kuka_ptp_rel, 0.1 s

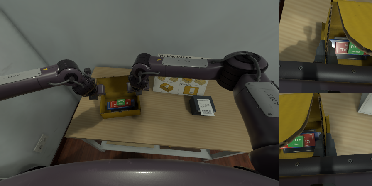R joints 85 15 -99 91 -69 -29 155, 536 16 154, 43 6 -90, 14 -99 0, 2. L joints 84 58 -99 114 -64 -31 147, 509 235 155, 43 5 -90, 11 -99 0, 2. Torso joints 779. Base. Head 0 54. Camera 129 2 699, 58 0 -82, 0 -100 0

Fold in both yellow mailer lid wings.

R: PTP_REL {A1 -0.80, A2 -0.06, A3 -0.85, A4 1.16, A5 0.75, A6 -2.82, A7 1.85}
R: GRIP(0.4)
L: PTP_REL {A1 -1.19, A2 0.25, A3 -0.68, A4 1.04, A5 1.77, A6 -3.13, A7 0.73}
L: GRIP(0.0)
